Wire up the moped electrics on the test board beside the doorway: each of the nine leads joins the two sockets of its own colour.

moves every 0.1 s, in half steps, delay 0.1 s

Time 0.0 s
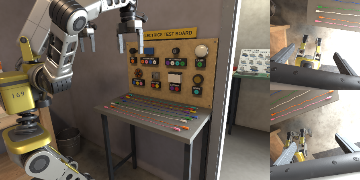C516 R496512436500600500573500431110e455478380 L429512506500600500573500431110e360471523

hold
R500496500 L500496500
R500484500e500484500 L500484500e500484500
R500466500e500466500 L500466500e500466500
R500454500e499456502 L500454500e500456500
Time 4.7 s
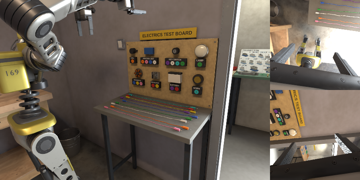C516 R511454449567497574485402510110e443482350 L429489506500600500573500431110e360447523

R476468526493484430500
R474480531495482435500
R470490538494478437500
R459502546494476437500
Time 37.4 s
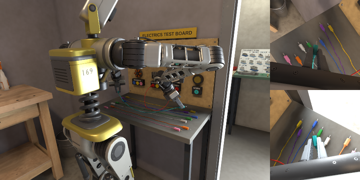C516 R563594466556583509514501401013e575519411 L466588535499587548600497506013e412508544

R484500455496478503500 L549488440498524499500
R494494474497478501500 L563476448499522497500
R505492491497478501500 L574466454499520497500
R513488510497480501500 L581456461500520496500
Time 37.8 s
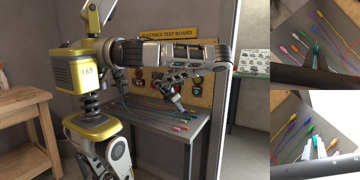C516 R560593457553583516531498405013e576518401 L476585522509588547599496488013e424508544

R518486521500480500500 L586450465500520496500
R522484531501478498500 L588444469501518494500
R526482535501478498500 L591442473501518494500
R529480542503478499500 L592442478501518494500
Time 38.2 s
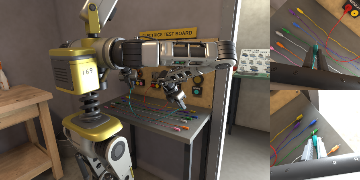C516 R563591461550583524546498411013e576514396 L495574514519587545596493474013e438503540

R531478547502478501500 L591442480501518494500e547468473
R533478551501480498500 L592440483502518492500e543466472
R533480553503480499500 L592440487502518492500
R533484555503482499500 L593442493501516494500
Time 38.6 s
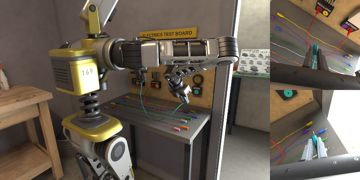C516 R570586470546583532560498420013e576511395 L515561510528586543591489461013e449496535

R537488557503484499500 L594444495501516494500
R539494558502484501500 L596446501502514492500
R539498554500486500500e500488530 L595450507502514492500
R538500551501488498500 L590458516503514495500
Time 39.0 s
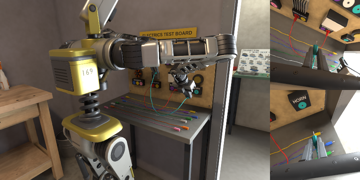C516 R578584483541582539570499428013e577509399 L535549509537584540586486451013e457492529

R534502549503488499500 L586466523503512495500
R532504545502490501500 L578476532501510494500
R530504540500490500500 L569486536502508497500
R525504533500492500500 L555492537502506497500
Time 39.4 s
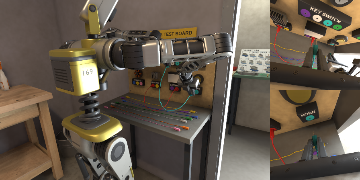C516 R586584493538582543576500435013e576508405 L554541513543582537580483443013e465492523

R520504522502494501500 L541496532502504497500
R509502512 L521500521
hold
L499500502
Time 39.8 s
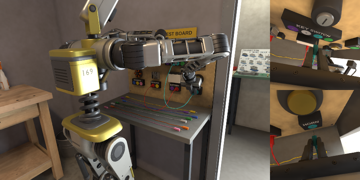C516 R590585499535582545579500438013e576509409 L563540519546581537578483440013e469494519

hold
hold
hold
hold
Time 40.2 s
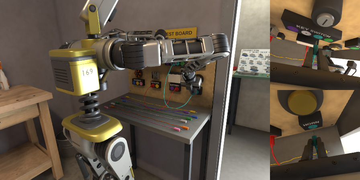C516 R590585499535582545579500438013e576509409 L563540520546581537578483440013e469494520

R508498507 L506500506500502500500
R514498512498500499500 L512498511
R514500517 L513498514
R512500516 L510500515
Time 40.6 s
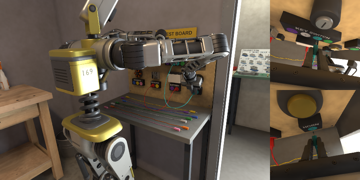C516 R592585500536582545579500438013e576509410 L565540521546581536578483439013e469495519

R512500516 L512500516
R514498519 L514500519
R520498525 L519500524
R523498529 L523500529
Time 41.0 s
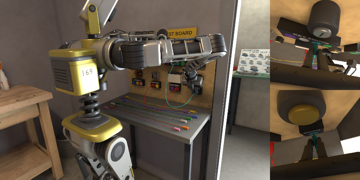C516 R594585503535582544579499438013e575509413 L567540524546581536578483439013e471496518

R520498525 L520500525
R516498520 L516500520
R507498508 L509500509
R499498497 L498500499
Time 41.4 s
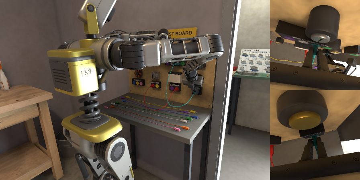C516 R595585504535583543578499438013e575509416 L568540525545582535578484440013e472497516

R497498496 L497500496
R497498496
hold
hold
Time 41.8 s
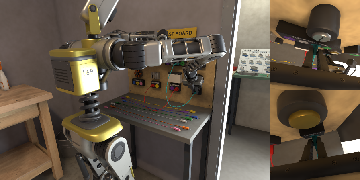C516 R595585504536582545579499438013e575509414 L568540525546581536578483439013e471496518

hold
hold
L497498496
hold
L497498494
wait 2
L498498499500500500500
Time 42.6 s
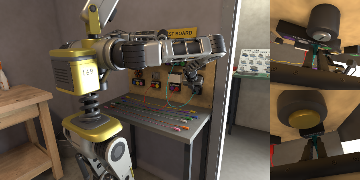C516 R595585504536582545579500438013e575509414 L568540525547580537578483440013e471496518

hold
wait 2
R497496496500502500510 L498498499500500500510
R497496496500502500508 L498498499500500500508
hold
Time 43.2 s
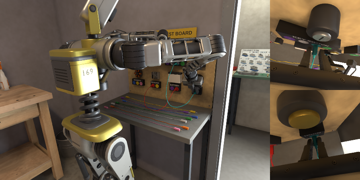C516 R595585504536582544578500438023e575509414 L567540525547581537578483439022e471496518

hold
R497500494 L496498495500498500500
R486492481500502500500 L481492480501494503500
R473482467500506500500 L463490468500490504500
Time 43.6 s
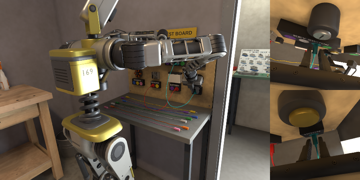C516 R594584503536582544578500437021e575509413 L566539524546581537578483440021e471496518

R462478453498510499500 L446492461502486505500
R454484442498514499500 L429502463501480507500
R448494437497518501500 L414516473501474510500
R446506433496522503500 L405528481503470511500
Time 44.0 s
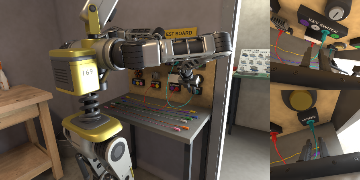C516 R585580492540582541572499431021e576507405 L553539516537582543586487450021e467491520

R446514433495526502500 L399540492502468513500
R446522433495528502500e501508494 L396546502502466513500
R448526434496528503500e500510500 L397552509499464513500
R451528436496530503500 L399558512499464513500
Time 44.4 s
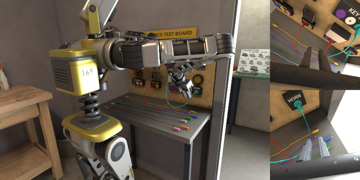C516 R573584477546584530558497418021e577509401 L532547515519583552596495472021e462489524

R457528442496532503500 L402562516501464514500
R463528452497532501500 L404562520498462515500
R473528462497532501500 L406562521498462515500
R482528474497532501500 L408564522498464512500
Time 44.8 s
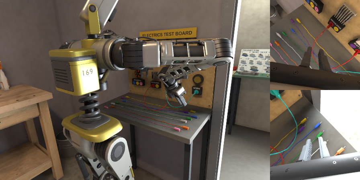C516 R564590465551585517537496407021e577513403 L511560518496584553600505500021e457494529

R491526483497532501500 L410564525498464512500
R498526492500532500500 L413566529498464512500
R504524500500532500500 L416566531496464511500
R510522506500532500504 L418566532497464510500
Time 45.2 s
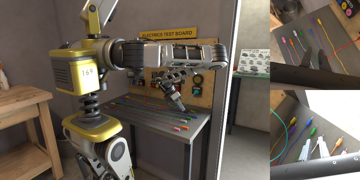C516 R563595462553585504514496401021e576518409 L491574524475584548596514526021e450501535

R516522513501530498500 L421566538498462508500
R522520522501530498500 L427566544498462508500
R530518533501528498500 L435564551497464505500
R535516540502528497500 L448562556498466503500
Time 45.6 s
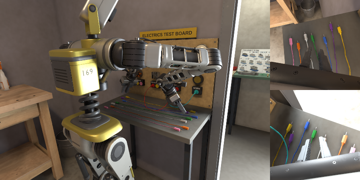C516 R567600466553584491490496401025e574522416 L475589533457583537583520551021e441510540

R537512544502526497500 L464556565502468501500
R541510546502524497500 L488546576506472497500
R542508548502524497500 L517534585510478494500
R540506547502522497500 L537522589514484492500
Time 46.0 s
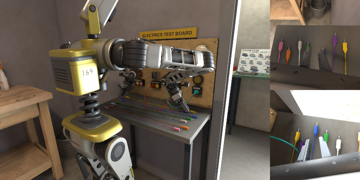C516 R575603475553583482471497404025e571525424 L469600548450582528569518570021e435517542

R538506547502518497500 L547514584518488489500
R534504542502516497500 L545508571518492489500
R529502534502514497500 L539506558517496491500
R521502523501510498500 L529502542514498492500
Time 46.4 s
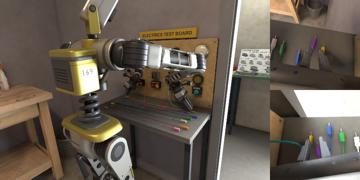C516 R583604485551582475457499410025e566527434 L478603565453582533563505577021e441521539

R509500512501504498500 L514500519
hold
hold
hold
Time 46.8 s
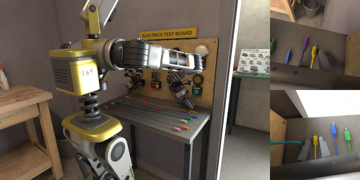C516 R585604487551582474455500411025e564528437 L480603569455582536563500578021e444522538

hold
hold
L502502501
L503502504
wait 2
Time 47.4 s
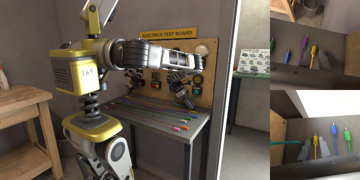C516 R585604487552582474455500411025e564528437 L481604570455582536563500578021e444522538

hold
R504518500500502500496 L496518500500498500500
R509534500502504501500 L493534501501496498500
R506534501 L495534502
R503524499500502500500 L496524503
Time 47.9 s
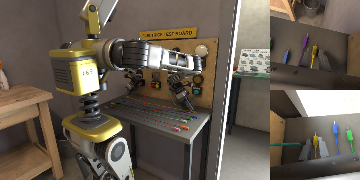C516 R586607487551582473453500412021e563530438 L480607570455582536562500578021e444525537

R500514500 L500514500
L500508500
R500502500
hold
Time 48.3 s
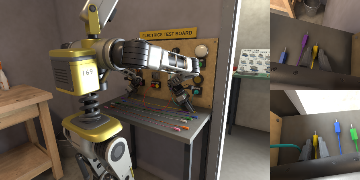C516 R586611488551582473453500412021e562532439 L480611570455582536562499579021e445527536

R500500500500500500480 L500500500498500499479
R500500500
L500500500500500500500
hold
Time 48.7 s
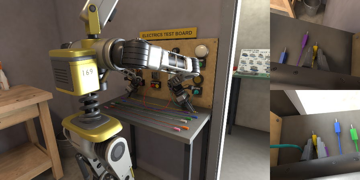C516 R586611487551582473453500412013e562532438 L480611570456582535562500579013e445527536

hold
hold
R495484497500494500500 L498484495500510500500
R487466495499486502500 L495470488500520500500
R469458485499480502500 L481458476497526501500
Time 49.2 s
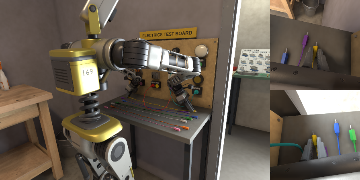C516 R585609487551582475456500410013e563531438 L479609569457582538566500575013e444526537

R449458472496476503500 L464456462496530503500
R432458462496472503500 L448456453496534503500
R420458455495470504500e514482478 L436458446496536503500e423446519
R412460456495468504500e514472478 L430460445496538503500e417454513
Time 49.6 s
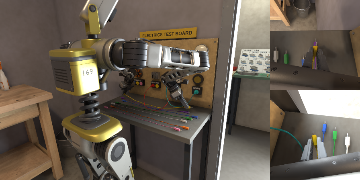C516 R573599481554583484474498403013e569525430 L471599561467583545582502557013e431516542

R410464461495466504500 L429464447496538503500e403480505
R405466472494464503500 L433466451496536503500e406488500
R401466484494464503500 L440466455498536503500
R402468503496462503500 L455468461498538503500e419500489
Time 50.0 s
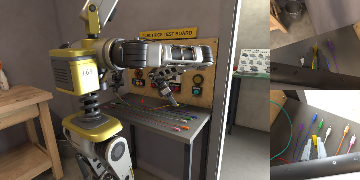C516 R553591474555584495500494400013e571520427 L456591550479583551595503532013e411509544

R406472521498462503500 L472472468499538502500
R415472549499464502500 L496472482500538500500
R425474573502464501500 L520474493500538500500e474492493
R436480590503464502500 L542480503500538500500e488500498
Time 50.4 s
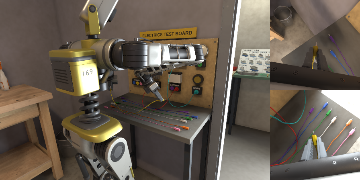C516 R534585481553584509528493404013e566518438 L452585544494583555600504503013e397508542

R447484599503466502500 L558482514501538498500
R458490605503466502500 L569488525500538496500
R469494609506468501500 L578492532500538496500
R486496611506470501500 L581496543500536496500
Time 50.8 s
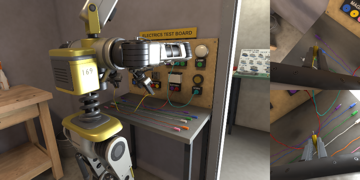C516 R523582502548584524551495414013e556515451 L465581548511583554597503475013e397507542

R501502613506472501500 L581502552500534496500
R515506612506476501500 L577508559499532497500
R526510606504478500500 L574512564499530497500
R532512594505480498500 L567514565502526497500
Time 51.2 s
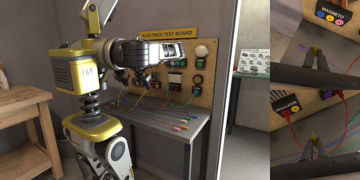C516 R524582526541584536567499426013e550515457 L482582559526583549588501452013e402506543

R536512580505484498500 L555514561502520497500
R534508562504488500500 L542510551501514498500
R529506546503492499500 L532506541501510498500e529498502
R519504524 L517502523
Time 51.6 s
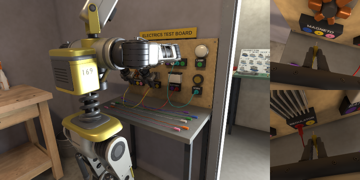C516 R530584542538582543575500434013e546517460 L494585572534582546580500440013e410507544

R508502507 L505500507500502500500
hold
L500500500
R502500501 L501500503
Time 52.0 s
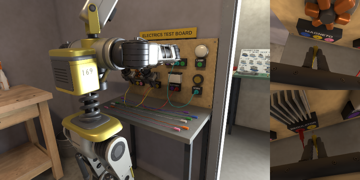C516 R532585544538582543575500434013e545518460 L495585573535582545579500438013e412507544

R508500507 L505500507
R513500514 L511500513
R514500517 L513500514
R512500516 L511500513
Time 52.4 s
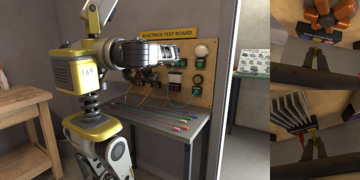C516 R534585546538582543575500434013e544518461 L497585576535582545579500439013e413507544

R512500516 L512500516
R520500518 L514500519
R523500524 L520498525
R529500530 L523498529
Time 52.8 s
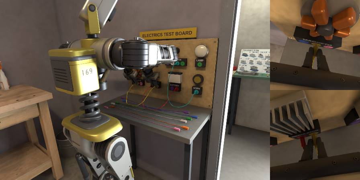C516 R535585549537583542575500434013e542519462 L499585578535582545579500439013e416507544

R529500530504500497500 L523498529
R522498522 L514498519
R513498510 L507498508
R503498499 L499498497
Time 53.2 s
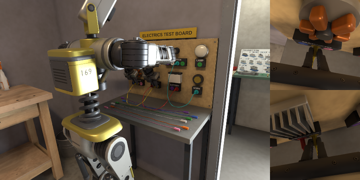C516 R536585550536584541576500435013e541520463 L500585579534583544579500439013e418507544

R502498497 L497498496502500497500
L497498496
hold
hold
L500498500 B500500500
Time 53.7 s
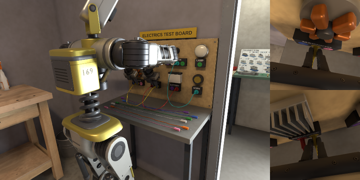C516 R536585550537582543576500435013e543519462 L500585579535582545579500439013e416507544

hold
hold
hold
R504498497501502498510 L500500500500500500510
R504498497501502498508 L500500500500500500508
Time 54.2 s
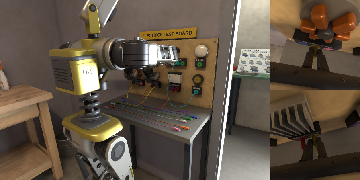C516 R536585550537582543576500435013e542519462 L500585579535582545579500438013e416507544

hold
R500500500500500500500 L499500497
R494498494 L495498493500498500500
R484490480499502502500 L484488480500494500500
